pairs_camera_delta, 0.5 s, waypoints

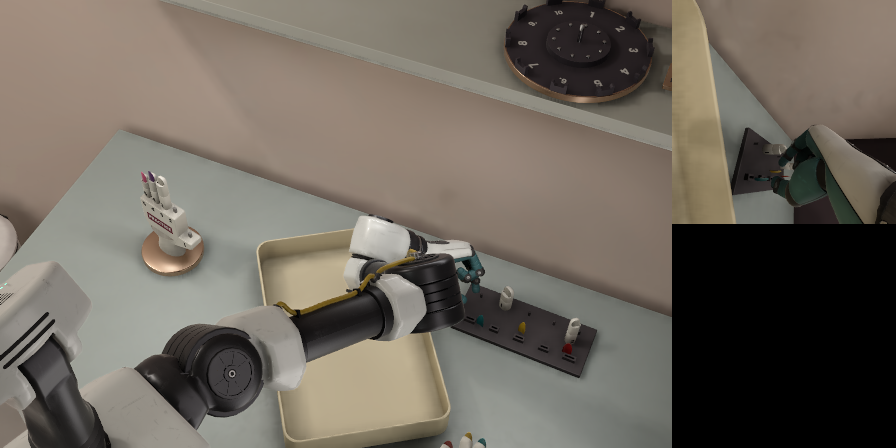R 234 120 1694, 49 81 32, 76 -58 29, 7, tips 15 31 124, 16 62 126, 6 44 74, -10 40 66, -21 39 59. Base. Camera 2290, -1 -63 -78

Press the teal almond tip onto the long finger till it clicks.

position x=+12 y=+15 z=+6 rotation rx=+0.2 ry=-0.3 rz=+0.1 grip=+1 thumb thumb_x=+1 thumb_y=+0 thumb_z=+0 index index_x=+0 index_y=+0 index_z=+0 middle middle_x=+0 middle_y=+0 middle_z=+0 little little_x=+0 little_y=+0 little_z=-1 | base forward=+0 left=+0 turn_left=+0.0
